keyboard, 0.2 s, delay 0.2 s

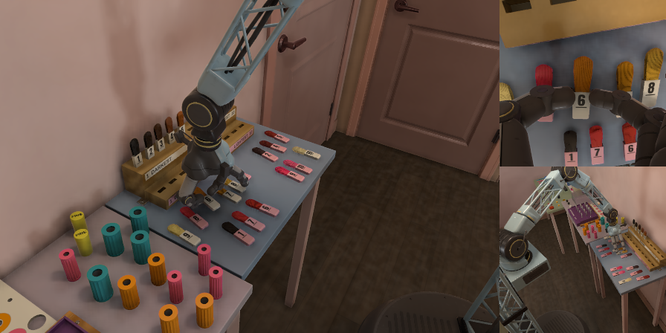R -77 635 717, -5 99 13, 68 -6 73, 15, tips 0 -21 158, 30 108 170, 0 17 160, -30 108 170. Camera 1464, 3 60 80, 100 -5 0

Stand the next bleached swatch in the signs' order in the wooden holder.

> a1 r23 w20 i4 q2 j7 x15 index 0 -2 0 ring 0 -2 0
